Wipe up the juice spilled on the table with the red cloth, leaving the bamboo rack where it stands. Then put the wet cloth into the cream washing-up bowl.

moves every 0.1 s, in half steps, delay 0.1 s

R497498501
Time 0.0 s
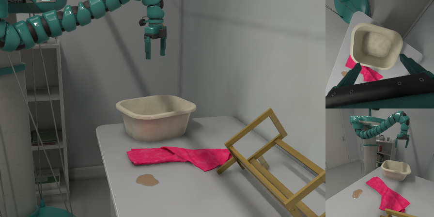C517 R492571674500600500551500586110e438514667

R501504487500506500500
R508514467501516498500
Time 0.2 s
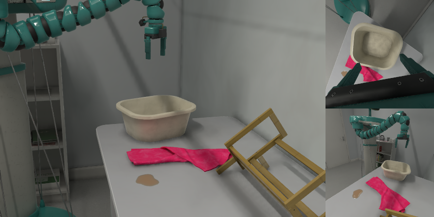C517 R492571673500600500553500585110e438514667

R513524447501524498500
R515532434500530500500
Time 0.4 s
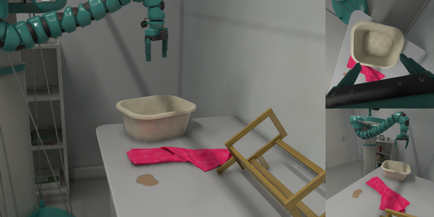C517 R494574668501600500560499580110e439516663

R514536427499534502500
R512538423500536500500
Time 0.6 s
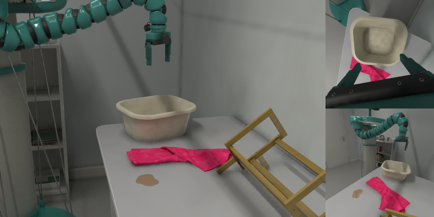C517 R496578660500600500570500571110e441518658

R512536423498536499500
R512534423498536499500
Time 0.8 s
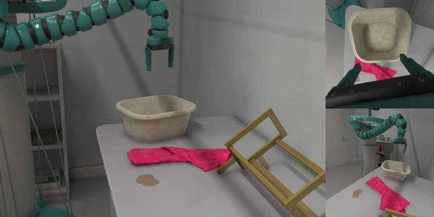C517 R497582651500600500579500561110e443521653

R510534422500536500500
R506534421501536498500
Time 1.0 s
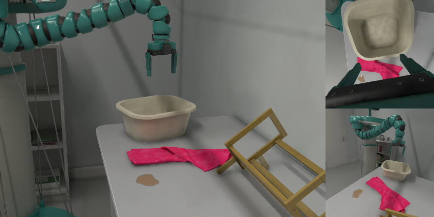C517 R499587643499600500587501550110e445524648

R504534420499536497500
R503534422498536499500
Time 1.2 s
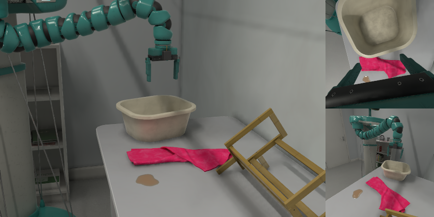C517 R499591634500600500593500537110e445526642

R501538421500536500500
R501544421501534498500
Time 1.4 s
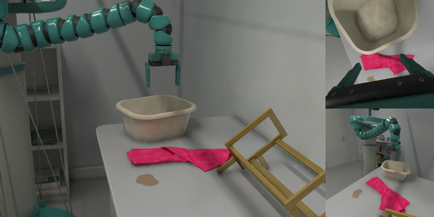C517 R500594627499600500596501528110e446527639

R496552422498534499500
R492560425498534499500
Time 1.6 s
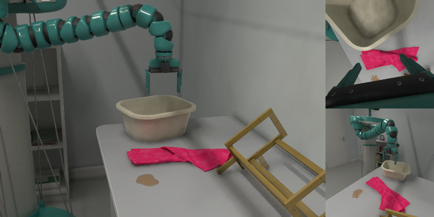C517 R500599619500600500599500515110e447530633

R493568430500532500500
R493574435501530498500
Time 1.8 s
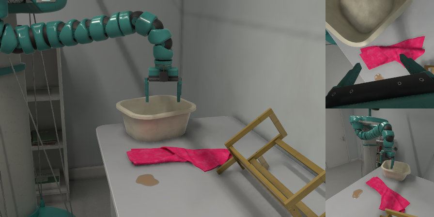C517 R499608609499600500600501499110e447536625

R494578445499526497500
R495580455499522497500
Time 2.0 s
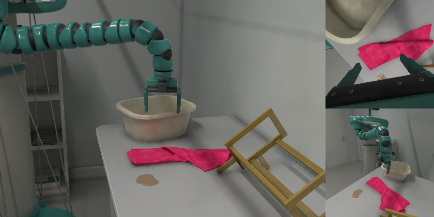C517 R499617602500600500599500489110e448542620

R492586467500516500500
R495590474498512499500
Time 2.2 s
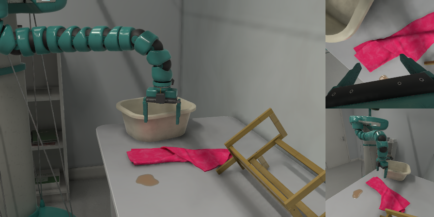C517 R498624599500600500599500483110e448544618

R496588484499508497500
R497586493501504498500
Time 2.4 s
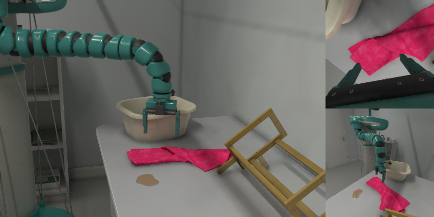C517 R498636596500600500598500478110e448554614

R498576496
R500560500
